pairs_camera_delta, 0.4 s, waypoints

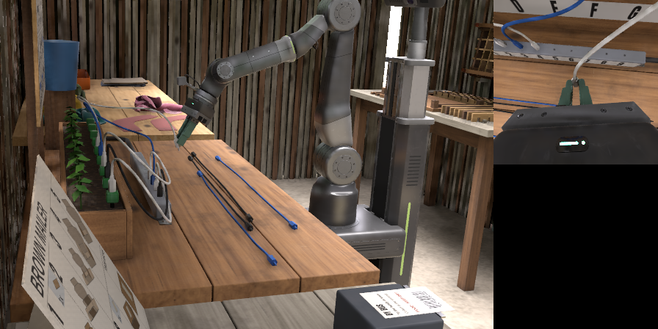R -189 -69 1669, -51 86 -2, -46 -26 85, 12. Base. Camera 1275, 5 -97 -25

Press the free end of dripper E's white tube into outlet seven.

position x=-56 y=+9 z=+18 rotation rx=-6.9 ry=-14.8 rz=+8.2 grip=-11 | base forward=+0 left=+0 turn_left=+0.0
